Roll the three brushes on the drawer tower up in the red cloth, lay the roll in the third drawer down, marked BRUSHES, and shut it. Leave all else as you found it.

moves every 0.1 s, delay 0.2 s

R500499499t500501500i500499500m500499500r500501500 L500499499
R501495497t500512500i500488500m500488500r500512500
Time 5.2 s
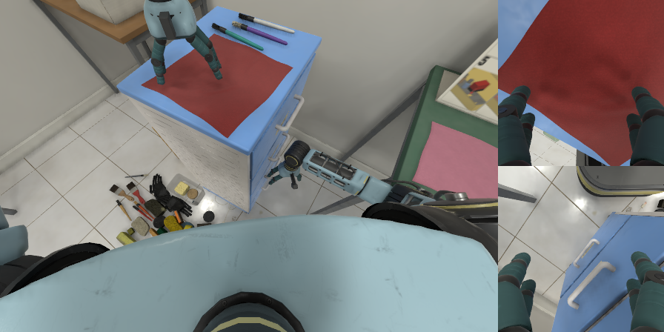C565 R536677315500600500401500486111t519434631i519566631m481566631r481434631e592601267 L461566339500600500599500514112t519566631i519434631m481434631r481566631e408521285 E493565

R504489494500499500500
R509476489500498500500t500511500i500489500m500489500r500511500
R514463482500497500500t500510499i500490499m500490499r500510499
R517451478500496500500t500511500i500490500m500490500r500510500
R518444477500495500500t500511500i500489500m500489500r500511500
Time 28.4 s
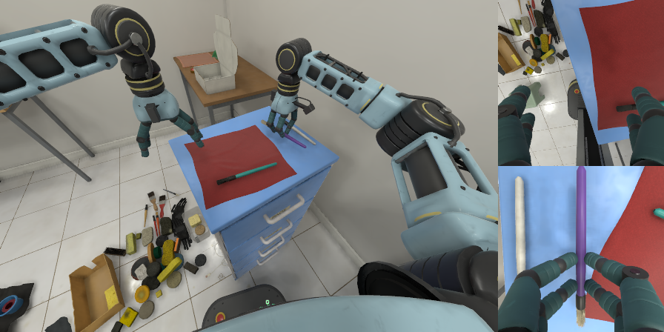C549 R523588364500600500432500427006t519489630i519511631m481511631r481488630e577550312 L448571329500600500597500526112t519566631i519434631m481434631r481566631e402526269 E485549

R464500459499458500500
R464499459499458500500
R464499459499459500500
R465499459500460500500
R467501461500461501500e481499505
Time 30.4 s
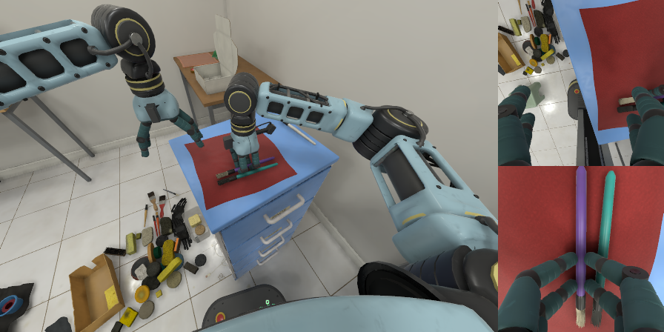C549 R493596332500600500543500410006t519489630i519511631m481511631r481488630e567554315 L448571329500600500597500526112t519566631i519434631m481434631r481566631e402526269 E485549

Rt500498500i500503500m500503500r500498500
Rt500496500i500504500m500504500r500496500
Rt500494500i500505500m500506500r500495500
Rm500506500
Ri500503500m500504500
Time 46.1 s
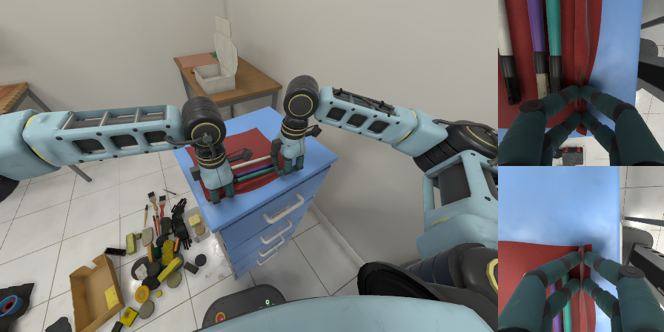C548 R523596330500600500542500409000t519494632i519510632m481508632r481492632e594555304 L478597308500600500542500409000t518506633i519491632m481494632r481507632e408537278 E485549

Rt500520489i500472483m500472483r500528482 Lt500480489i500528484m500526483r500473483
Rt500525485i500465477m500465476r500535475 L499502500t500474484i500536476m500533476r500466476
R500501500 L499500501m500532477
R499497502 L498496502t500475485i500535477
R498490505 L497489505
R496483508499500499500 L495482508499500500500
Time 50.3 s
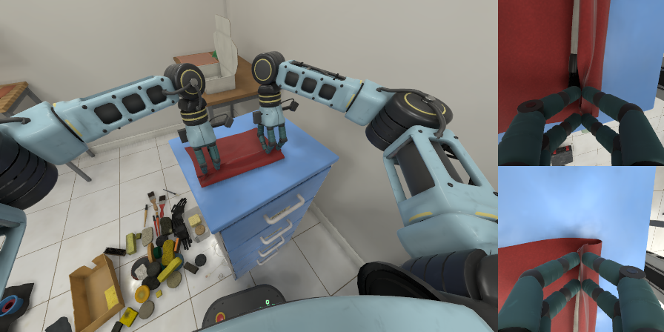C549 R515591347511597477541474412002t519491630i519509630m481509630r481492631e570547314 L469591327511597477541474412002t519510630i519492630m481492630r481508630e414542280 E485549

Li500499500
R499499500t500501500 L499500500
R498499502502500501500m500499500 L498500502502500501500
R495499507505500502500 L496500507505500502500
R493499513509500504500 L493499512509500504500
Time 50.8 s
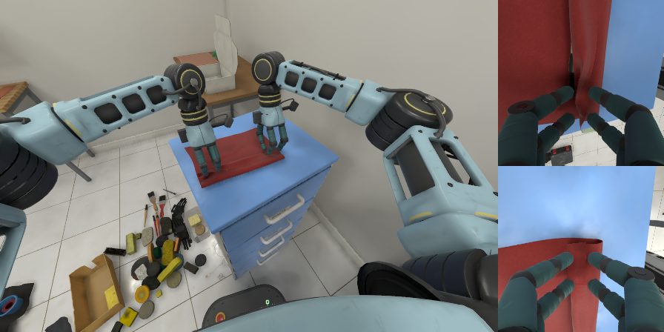C549 R515591348511597477541474412016t519484631i519516631m481516631r481484631e569547314 L469591327511597477541474412016t519516631i519484631m481485631r481516631e414542280 E485549

R490498518512500505500 L491498518511500505500
R488496523513500506500 L489496523513500506500
R486494529513500506500 L486494528513500506500
R483491534512500506500 L483492533512500505500
R480492539509500505500 L481491538509500504500
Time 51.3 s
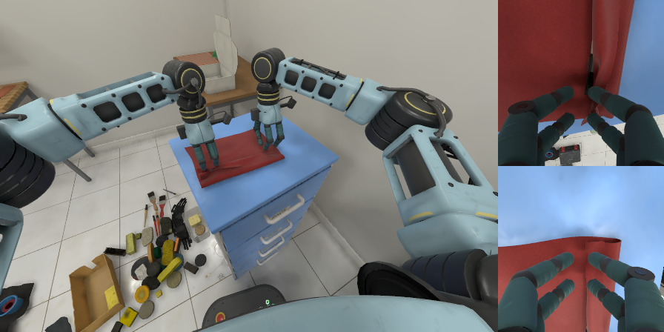C549 R512591354506599488542487410015t519484631i519516630m481515631r481484631e569546314 L466591333506599487542486410015t519516631i519484631m481484631r481516631e414540280 E485549

R478493543506500503500 L479493541506500503500
R480496540 L480496539
R484498532 L484498532
R489499521 L489499521
R494499510
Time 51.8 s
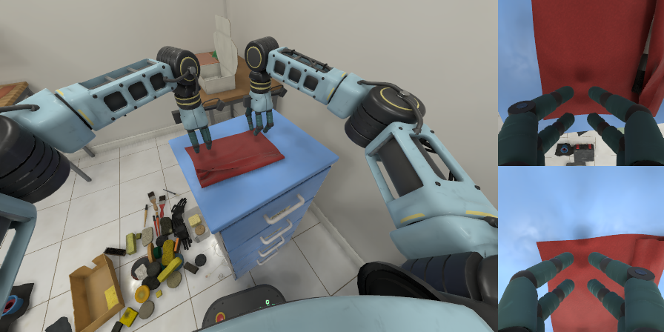C549 R504588370500600498542499409015t519484631i519516630m481515631r481484631e556545316 L458588349500600499543499410015t519516631i519484631m481484631r481516631e421539282 E485549

hold
hold
L499500499501500500500
hold
hold
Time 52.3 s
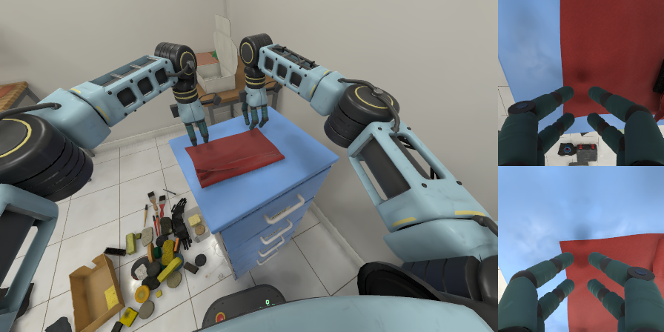C549 R501588376500600499542500409015t519484631i519516630m481515631r481484631e548544316 L456588355500600499543499409015t519516631i519484631m481484631r481516631e427540284 E485549

hold
hold
hold
R501499497 L501499498
hold
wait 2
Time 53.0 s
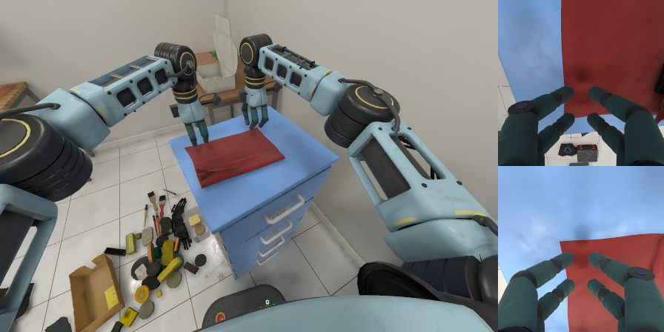C549 R501588376500600500542500409015t519484631i519516630m481515631r481484631e548544316 L456588355500600500543500409015t519516631i519484631m481484631r481516631e426540284 E485549

hold
R499505500t500494500i500506500m500507500r500494500 L499505498t500506500i500494500m500493500r500506500
R498511502 L499511498
R498518503 L499519498m500494500
R498521502 L499522499
R498520501e495507499 L500520498
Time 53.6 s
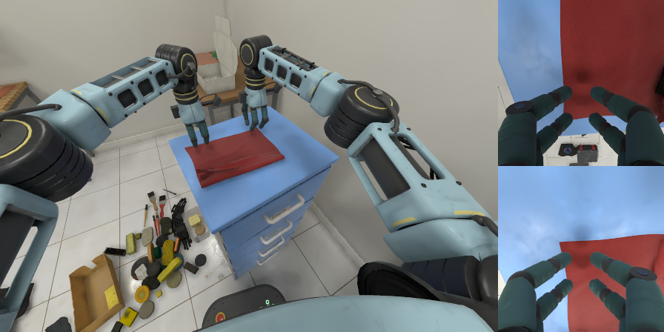C549 R501590376500600500542500409022t519480631i519519631m481519631r481481631e547545316 L456589355500600500542500409023t519520631i519481631m481481631r481519632e426541284 E485549

R499516499 L500515498
L500509498
hold
Lr500501500
Rt500499501i500500501
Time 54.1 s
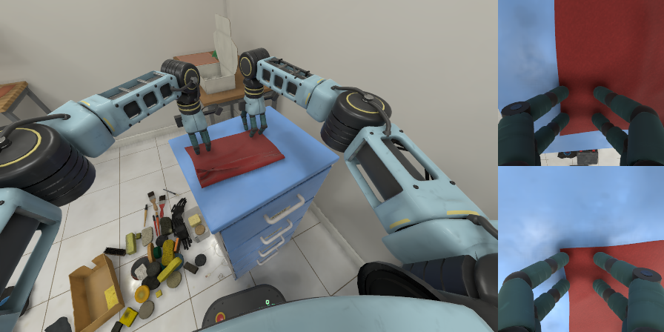C549 R501596377500600500542500409027t519479631i519522631m481522631r481478631e547547316 L456596355500600500543500410027t519522631i519478631m481478631r481521631e425544284 E485549

R500502499
hold
Rt500504500i500496500m500496500r500504500 Lt500495500i500504500m500505500r500496500
Rt500505500i500495500 Lr500495500
Rr500504500 Li500504500
Rt500505500i500496500m500496500r500504500 Lt500495500i500504500m500504500r500496500
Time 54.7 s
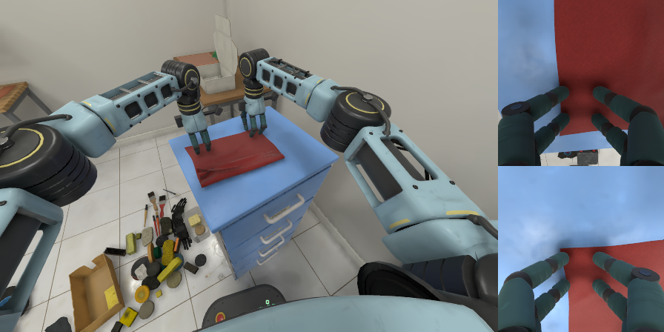C548 R501596378500600500542500409024t519480631i519520631m481521631r481479631e546547316 L456596355500600500543500410024t519520631i519479631m481479631r481520631e425544285 E485549

Rt500504500i500496500r500504500 Li500504500m500504500r500496500
Rt500504500i500496500m500496500r500504500 Lt500496500i500504500m500504500r500496500
Rt500504500i500496500r500504500 Lt500496500i500504500m500504500r500496500
Rt500504500i500496500m500496500r500504500 Lt500496500i500504500m500504500r500496500
Rt500504501i500496501r500504501 Lt500496500r500496500
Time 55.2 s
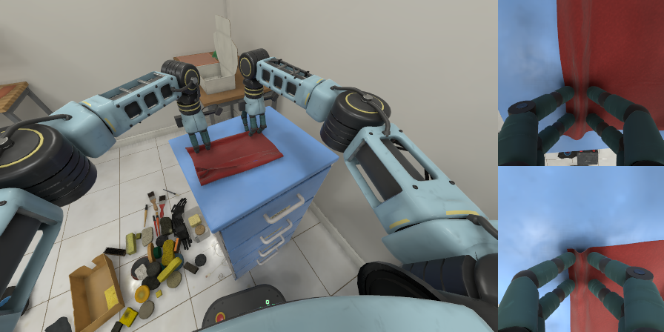C548 R501596378500600500542500409011t519487631i519514631m481516630r481485631e546547316 L456596355500600500543500409012t519514631i519485631m481485631r481514631e425544285 E485549

Rt500503501m500497501r500504501 Lt500496501i500504501m500504501r500496501
Rt500504501i500502501m500497501r500504501 Lt500496501m500498501r500496501
Rt500505500m500496501r500506500 Lt500496500i500504500r500496500
Rt500505500m500495500r500506500 Lt500494500i500505500r500495500
Rt500505500m500494500r500506500 Lt500494500i500505500r500495500
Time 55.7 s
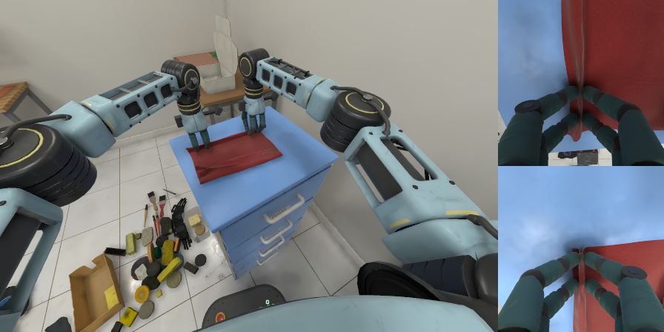C548 R501596378500600500542500409001t519493631i519511631m481512631r481490632e546547316 L456596355500600500542500409001t519508631i519490631m481489631r481508631e425544285 E485549

R501503499500500500500t500505500m500494500r500506500 Lt500499500r500495500
Rr500507499 Li500501499r500495500
Rt500504498i500493498m500492497r500508497 Lt500489495i500514493m500513495r500489494
Rt500513493i500479491m500479489r500521488 Lt500481490i500525486m500525488r500479486
Rt500520488i500468483m500468480r500532479 Lt500475485i500534477m500534479r500471477
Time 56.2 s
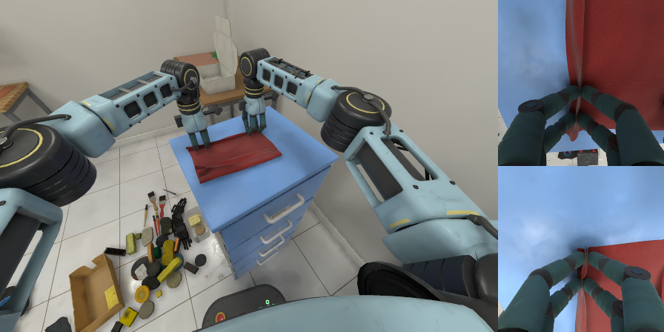C548 R501596378499600500542500409000t519498632i519515632m481509633r481493633e546547317 L456596355501600500543500409000t519507632i519491632m481486631r481502631e425544285 E485549

Rt500523485i500465479m500465476r500536475 Li500534478m500533480
R501502499 L500501499
R501500498r500535475 L500498498
R502494496 L501493496
R504486492 L503485492
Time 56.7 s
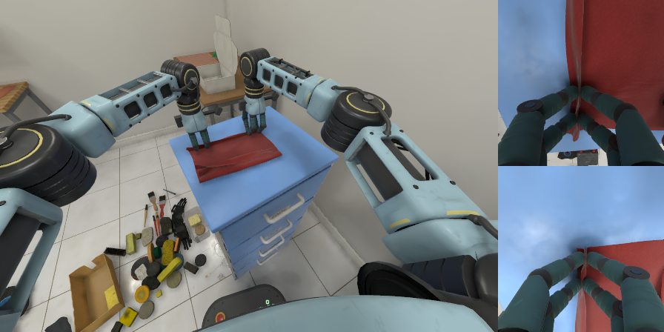C548 R501596378499600500542500409000t519498632i519513631m481509632r481494632e547547317 L456596355500600500542500409000t519506632i519491631m481488631r481503631e425544285 E485549

R506478487502500501500 L505477487502500501500
R508473481505500502500 L508473481505500503500
R509475479507500503500 L509475479507500504500
R509480481508500503500 L508481480507500504500
R506488486506500503500 L505488485506500502500
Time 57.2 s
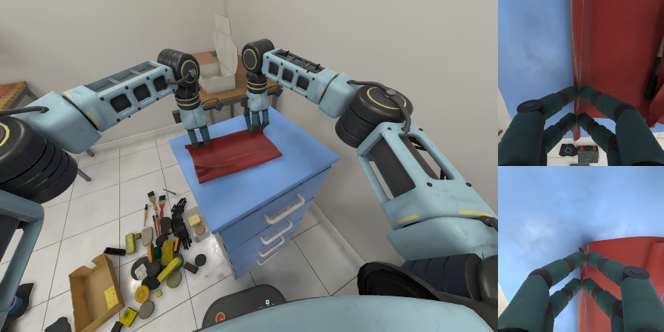C549 R503589373499600503542503409000t519498632i519513631m481509632r481494632e554545316 L458589351498600503542504410000t519506632i519491632m481488631r481503631e422540282 E485549

R503494491 L502494492503500501500
hold
R500499498
hold
hold
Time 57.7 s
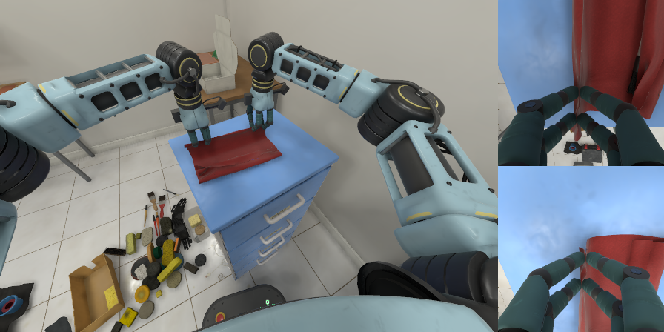C549 R504586369496599510542511410000t519498632i519513631m481509632r481494632e564544315 L459585347495599510542511410000t519506632i519491632m481488631r481503631e416536280 E485549

R503496492502500501500 L503497492502500501500e498494498
R506493486504500502500 L506494486504500502500
R512490474508500504500 L511490475508500504500
R517489464512500505500e549498484 L515489465512500505500
R520493456513500506500 L518493458514500506500
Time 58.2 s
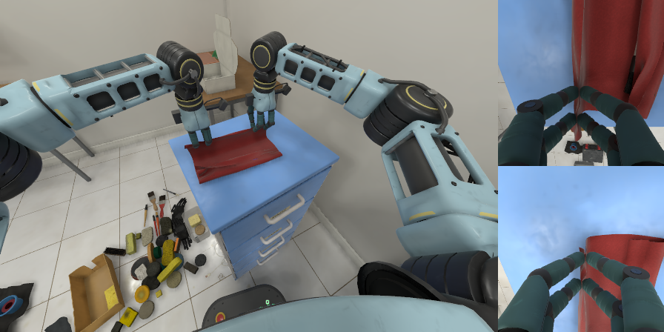C549 R506585367494599512542513410000t519498632i519513631m481509632r481494633e567544314 L461585345494599512542513410000t519506632i519491632m481488631r481503631e415535279 E485549

R522500453513500507500 L519500455514500506500
R521508453511500506500 L519509456511500505500
R520514454508500505500 L518515459509500504500
R519517458505500503500 L516518463505500503500
R517518462503500501500 L514517466503500502500r500471478
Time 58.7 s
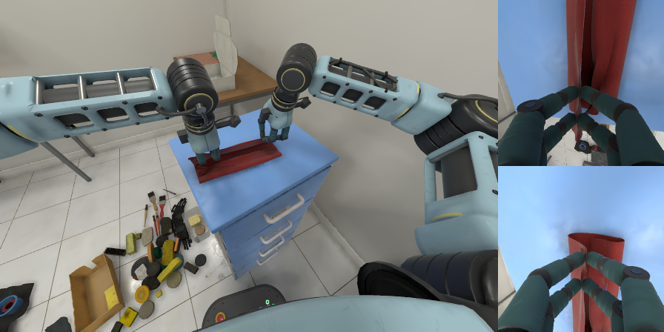C548 R513584351486594530540533415000t519498632i519513631m481508632r481494633e588545306 L468584329486594530540533415000t519506632i519490632m481488631r481503631e409529275 E485549

R515517467 L513516470
R512516471 L511514473
R510513477 L509512479
R507509483 L506509484
R504505489 L503505490
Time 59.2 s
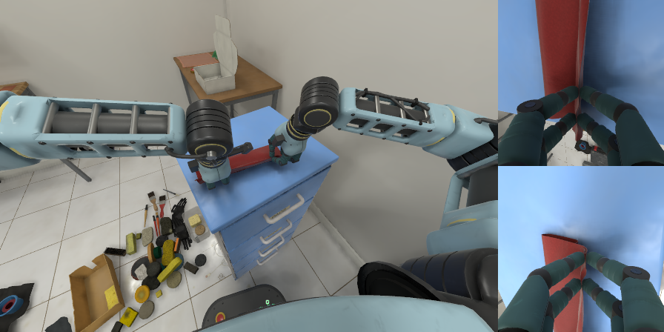C548 R520591337484593534539538416000t519498632i519513631m481508632r481493633e600549297 L474591317484593534539538416000t519505632i519490632m481488631r481503631e410528275 E485549

hold
hold
hold
hold
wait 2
R499500500
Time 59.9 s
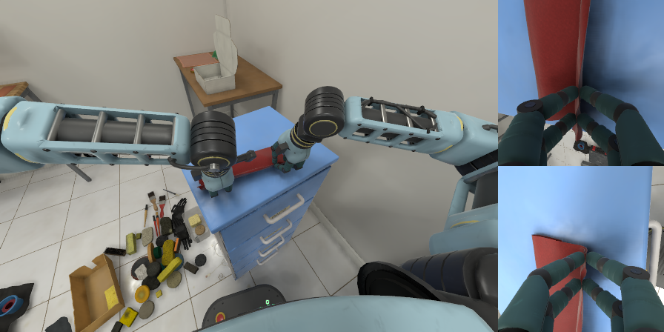C548 R521593334484593534539537416000t519498632i519513631m481508632r481493633e603550294 L475592314484593534539537416000t519505632i519490632m481488631r481503631e411528276 E485549

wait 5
Lt500476486
Rt500517489i500471484m500472482r500529481 Lt500481489i500528483m500527485r500477484
Rt500502495i500486493m500489492r500511492 Lt500495495i500512493m500513494r500494494
Rt500489499i500500499m500504498r500494498 Lt500508499i500497499m500499499r500510500
Rt500487500i500504500m500508499r500490499 Lt500511499i500493499m500496500r500513500
R499499499t500487500i500506501m500509500r500489499 Lt500511501i500491501m500493501r500514501
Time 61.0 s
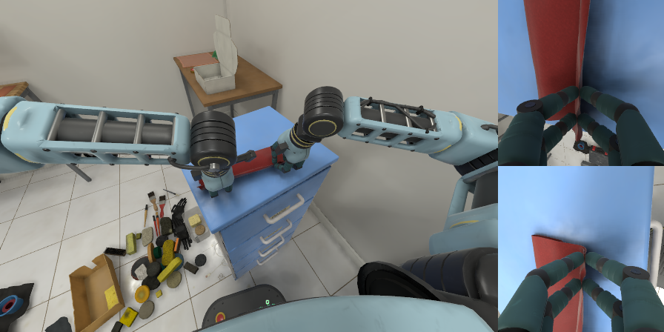C548 R521593334484593534539537416000t519495631i519512630m481509631r481493632e603550294 L475592314484593534539537416000t519506631i519491631m481489631r481504630e411528276 E485549

Rt500493501m500507501r500492500 Lt500506501i500493501m500495501r500509501
Rt500498500m500503500r500497500 Li500497501r500503501
Ri500501500 Lt500499500
R500500497497500499500t500501500m500499500 L501500497497500498500r500499500
R502500494494500497500t500501500 L502501494493500496500i500501500
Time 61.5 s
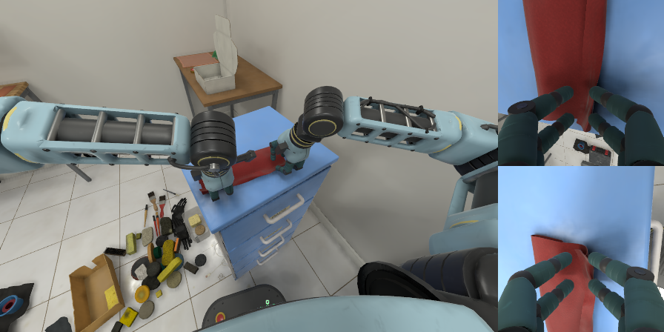C548 R521593334484593534539537416017t519483631i519516631m481517631r481483631e603550295 L475592314484593534539537416017t519517631i519483631m481484631r481517631e411528276 E485549

R503499490488500495500 L504500490488500494500
R504497487483499492500e489493511 L504497487483500492500
R501490489485499493500e487491512 L501488487484500493500
R497482493492500496500e488490510 L496479487488500494500
R484481499504500501500e491491508 L483473483493500496500
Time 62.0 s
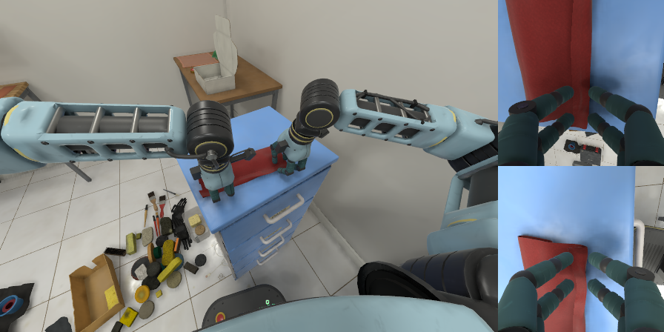C548 R522593331490597521541523412016t519484631i519516631m481516631r481483631e601549296 L476592311490597520541522412016t519516631i519484631m481484631r481516631e409531276 E485549

R471484503516500507500 L471472477495500497500
R458491506525500511500 L459475470496500498500
R450496508531500514500 L452477467496500499500e456497464
R446500509533500516500 L449478465496500499500e456499459
R446501509534500517500 L448479464495500499500e458501455
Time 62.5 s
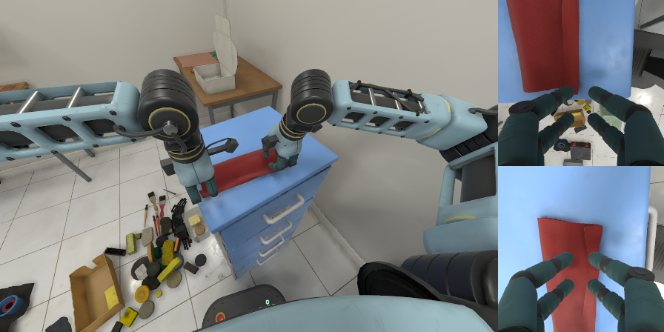C548 R513587332485593534540537416016t519484631i519516631m481516631r481483631e596546300 L467582302496599510542511410016t519516631i519484631m481484631r481516631e400530270 E485549

R453501507529499515500 L448479463495500499500
R463500504523499512500 L449479462495500499500
R476500502515499508500 L449479463495500499500
L451480464495500499500
L458483469
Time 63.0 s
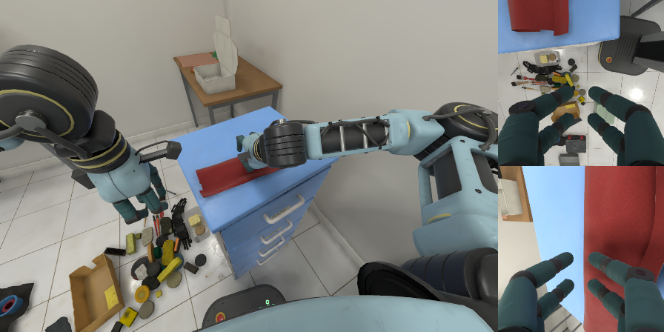C548 R494587337469568566529573438016t519484631i519516631m481516631r481483631e588548307 L447574288499600505542505409016t519516631i519484631m481484631r481516631e383531251 E485549

L467487475497500500500
L480491484
L490495492
hold
L500500499499499500500
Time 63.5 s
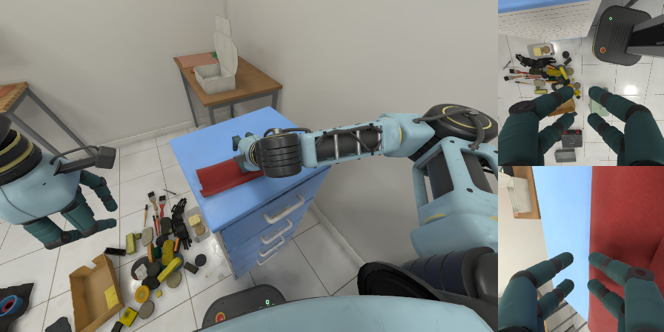C548 R492587337467564569527577442016t519484631i519516631m481516631r481483631e586550308 L432568278500600501542501409016t519516631i519484631m481484631r481516631e374536234 E485549

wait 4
R501499499
L501499500
hold
hold
hold
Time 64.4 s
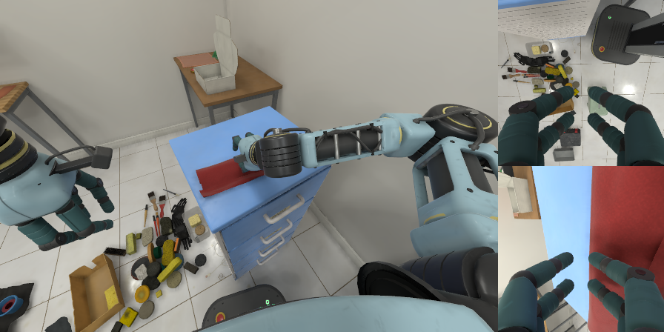C548 R492587337467564569527577442016t519484631i519516631m481516631r481483631e586550308 L432568277500600500543500410016t519516631i519484631m481484631r481516631e374536233 E485549

R501503499t500505500i500496500m500496500r500504500
R501507498
R502513497i500496500r500504500
R502517497t500505500i500496500m500496500r500504500
R501517499t500505500i500496500m500496500r500504500
R498514503t500505500i500496500m500496500r500504500
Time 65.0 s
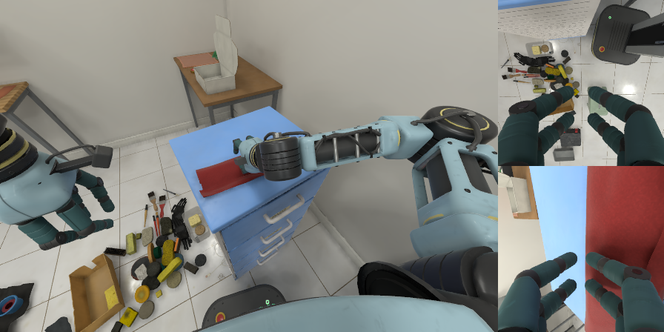C548 R493590337467564569527577442008t519489631i519513631m481512631r481487631e586550308 L432568278500600500543500410016t519516631i519484631m481484631r481516631e374536233 E485549

R494508511t500505500i500496500m500496500r500504500
R491505519t500505500i500497501m500497501r500504500 L500500499
R488503526t500505500i500498501m500498501r500504500
R486502530t500506499i500497501m500498501r500505500
R485502532t500506499i500496501m500497501r500506500
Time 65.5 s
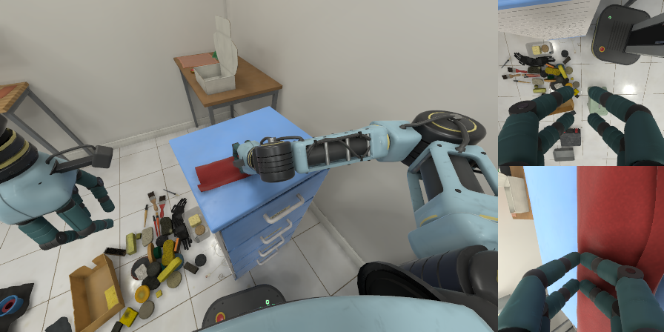C548 R491594341467564569527577442000t519494632i519506630m481505630r481491631e585553309 L432568278500600500543500410016t519516631i519484631m481484631r481516631e374536234 E485549

R485502533i500496500m500496500r500507499
R485502533i500495500r500509498
R485502532t500511495i500491495m500492496r500513494
R485501532t500519490i500479488m500481489r500524487
R486500531t500526484i500470478m500471479r500534477
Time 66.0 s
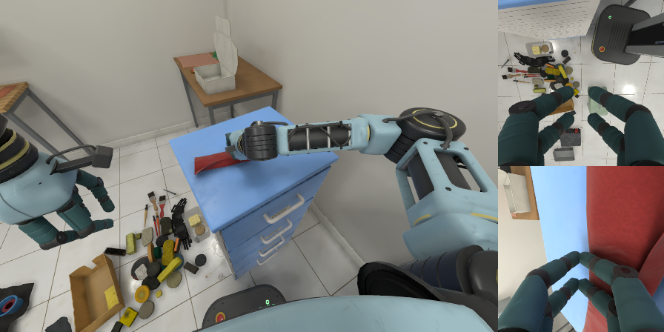C548 R485594354468565569527576442000t519493634i519505632m481503632r481491633e579553312 L432568278500600500543500410016t519516631i519484631m481484631r481516631e374536234 E485549

R489493524t500527483i500467476m500469477r500536474
R493485516m500469477r500536475
R497479507i500467476
R500478501
R501484498
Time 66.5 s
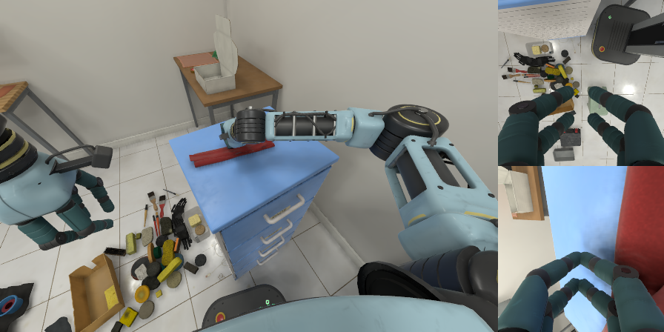C549 R480592364468565569528576441000t519495632i519505632m481502631r481493633e574553313 L432568277500600500543500410016t519516631i519484631m481484631r481516631e374536233 E485549

hold
Rt500500498i500500499m500503500r500502498
Rt500499498i500501499
Rt500499499i500501499m500503500r500501499
Rt500503498i500496497m500497498r500506497
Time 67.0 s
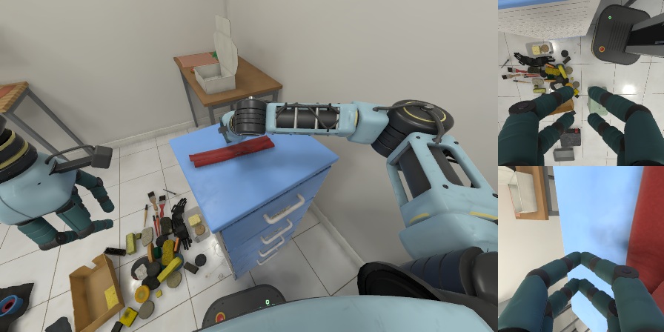C548 R480587364467564569527577442000t519494632i519506632m481504631r481492633e573550314 L432568277500600500543500410016t519516631i519484631m481484631r481516631e374536233 E485549

Rt500504498i500494497m500495497r500507497
R505499497499500499500t500503498i500496498m500496498r500505497
R512499493496499498500t500495500i500505500m500505500r500496499
R525497486492499496500t500486500i500514500m500514500r500487500e518492493
R541496478487498493500t500484500i500516500m500516500r500485500e530488487
R554495471482497491500t500488500
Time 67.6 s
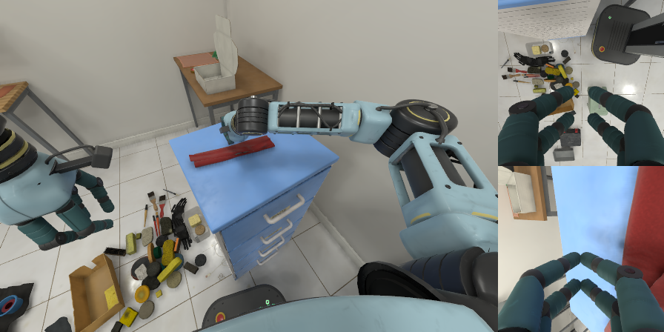C548 R482587363468566568529575440000t519491631i519508631m481507631r481492631e575550313 L432568277500600500543500410016t519516631i519484631m481484631r481516631e374536233 E485549

R563495466479497489500t500495500i500507500
R567494463477496488500
R569495462477496487500m500501500r500499500
R569494462477496487500t500501500
R569495462476496487500i500499500m500499500r500501500
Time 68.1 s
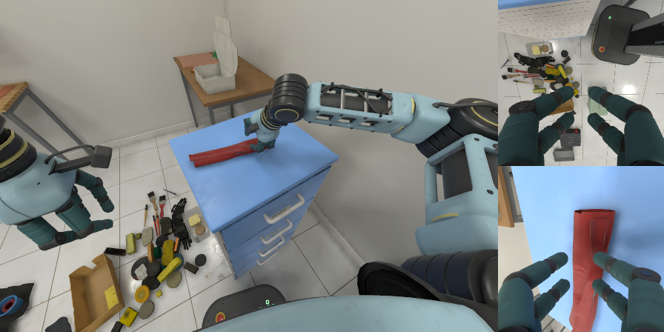C548 R505585351476584548540554425028t519478631i519522631m481522631r481478631e590546306 L432568277500600500543500410016t519516631i519484631m481484631r481516631e374536233 E485549

R568494462476497487500t500501500
R568495462476497487500
R567499462478497487500
R565505462480497489500
R562517463484497491500
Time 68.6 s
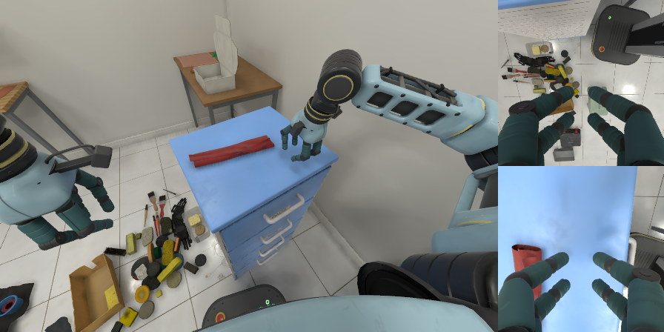C548 R533584335490598518550520416026t519479631i519521631m481521631r481479631e604546293 L432568277500600500543500410016t519516631i519484631m481484631r481516631e374536233 E485549

R558529463
R552541465494499496500
R546550466
R535557470
R523563475
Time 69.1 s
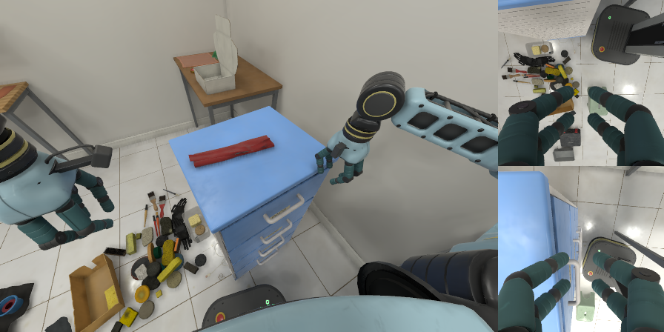C548 R557594320499600501553501415026t519479631i519521631m481521631r481479631e615551275 L432568278500600500543500410016t519516631i519484631m481484631r481516631e374536233 E485549

R511569480e505506477 Le500500501
R502573483e501506492
R494574485503500500500
R489575485506501499500
R485574484511502498500
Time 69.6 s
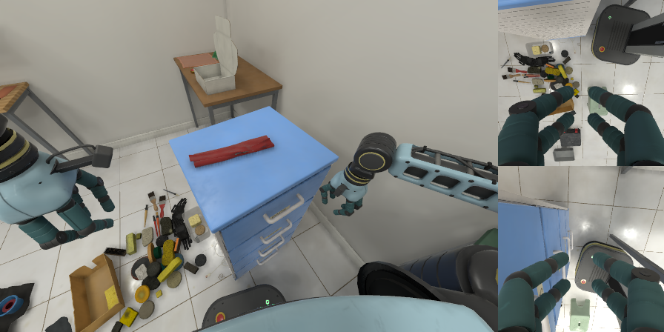C548 R564622312500600500553500415026t519479631i519521631m481521631r481479631e620554261 L432568278500600500543500410016t519516631i519484631m481484631r481516631e374536234 E485549

R480574482516503497500
R476572481521503496500
R473572480523503496500
R471571480524503497500
R469572480525503498500
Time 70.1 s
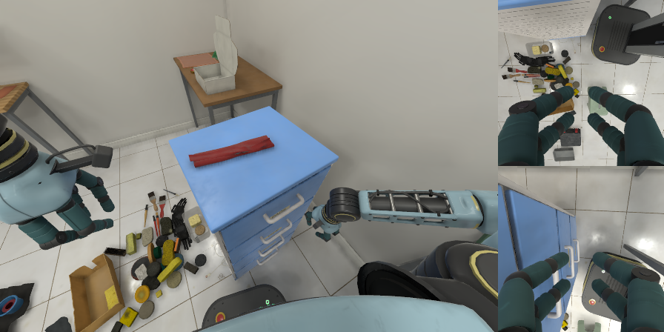C548 R558652306506598518551512415026t519479631i519521631m481521631r481479631e617558271 L432568278500600500543500410016t519516631i519484631m481484631r481516631e374536234 E485549

R468571480524503498500
R466571481524503498500
R463568485520503499500
R459564491516502499500
R457559498510502500500
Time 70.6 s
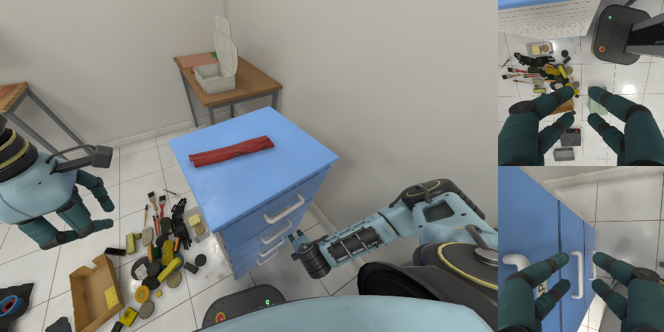C548 R547682299512587548549536421026t519479631i519521631m481521631r481479631e598582290 L432568278500600500543500410016t519516631i519484631m481484631r481516631e374536234 E485549

R457555503
R461550508
R469545510
R479536511
R488527509
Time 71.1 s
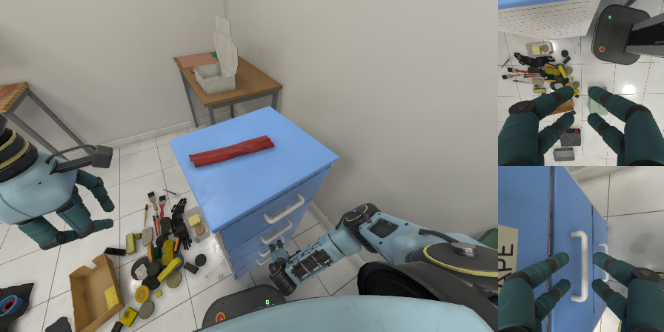C548 R531706300514581557548545425026t519479631i519521631m481521631r481479631e574605288 L432568278500600500543500410016t519516631i519484631m481484631r481516631e374536234 E485549

R494517507
hold
hold
hold
hold
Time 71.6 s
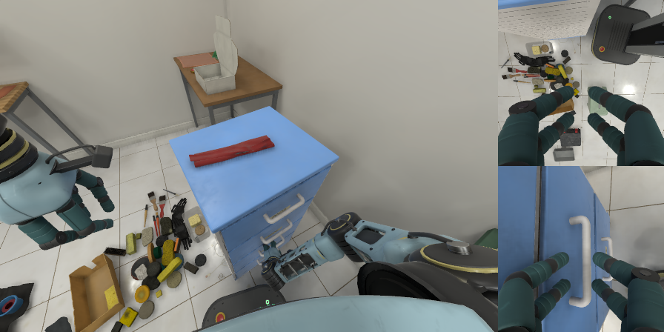C548 R526715303514581557547545424026t519479631i519521631m481521631r481479631e564611284 L432568278500600500543500410016t519516631i519484631m481484631r481516631e374536234 E485549

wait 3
R500500500
hold
hold
R501500500
hold
hold
R499504502
R498509503
R496516505
R496521505
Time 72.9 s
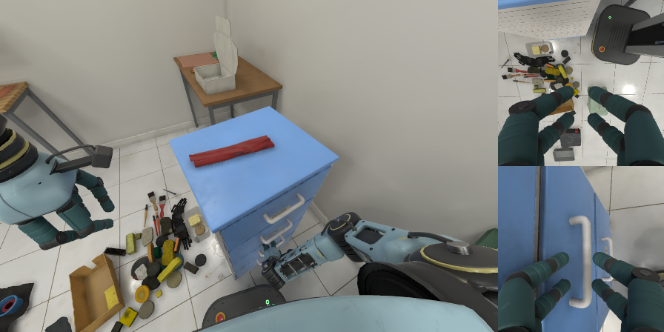C548 R526716304514581557547545424026t519479631i519521631m481521631r481479631e563611284 L432568278500600500543500410016t519516631i519484631m481484631r481516631e374536234 E485549

R497524504
R498523504
R499519503
R499515503r500498500
R499510503r500497500
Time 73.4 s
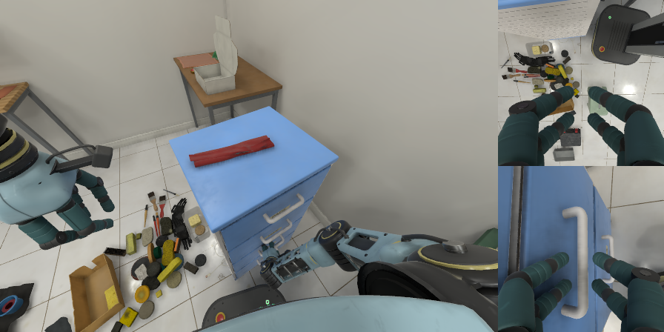C548 R525724305513581558548546425026t519479631i519521631m481521631r481481631e557614280 L432568278500600500543500410016t519516631i519484631m481484631r481516631e374536234 E485549

hold
Rr500496500
hold
Rr500495500
hold
